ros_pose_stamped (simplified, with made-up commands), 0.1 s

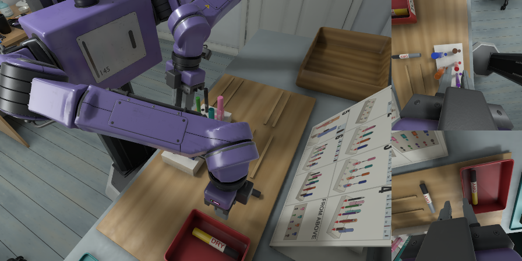R 643 -126 107, 0 0 -100, 20 -98 0, 29. L 403 -10 174, -2 -26 -97, -100 7 0, 25. Base. Camera 773 -312 610, -49 46 -74, 74 67 -7
right_pose: {position: {x: 0.6433, y: -0.1256, z: 0.1074}, orientation: {x: 0.995, y: 0.100, z: 0.001, w: 0.001}}
right_gripper: {position: 0.0294}
left_pose: {position: {x: 0.4034, y: -0.0099, z: 0.1736}, orientation: {x: 0.677, y: -0.724, z: 0.090, w: 0.096}}
left_gripper: {position: 0.0249}
base: {forward: 0.0000, left: 0.0000, turn_left: 0.000}

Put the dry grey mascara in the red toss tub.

right_pose: {position: {x: 0.6258, y: -0.0600, z: 0.0963}, orientation: {x: 0.995, y: 0.100, z: -0.001, w: 0.001}}
left_pose: {position: {x: 0.4035, y: -0.0098, z: 0.1736}, orientation: {x: 0.677, y: -0.724, z: 0.090, w: 0.096}}
base: {forward: 0.0001, left: 0.0000, turn_left: 0.000}
